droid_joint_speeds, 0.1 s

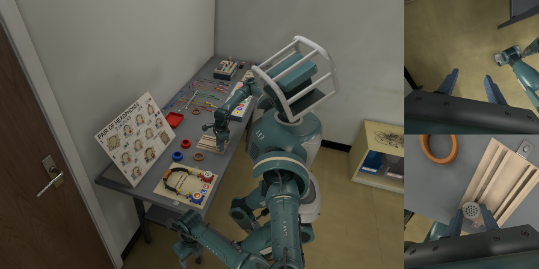R joints 62 68 -81 136 -109 86 38, 301 -237 24, 1 0 -100, 50 -87 0, 39. L joints 73 96 -83 127 84 -80 -4, 304 400 66, 1 1 -100, -59 -81 -1, 57. Torso joints 345. Base. Camera 177 812 950, 16 -76 -62, -98 -20 0

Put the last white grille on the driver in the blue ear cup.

[0.23, -0.23, 0.18, 0.08, 0.31, 0.32, 0.24, 0.69, 0.00, 0.00, 0.00, 0.00, 0.00, 0.00, 0.00, 0.48, 0.000, 0.000, 0.000, 0.00]
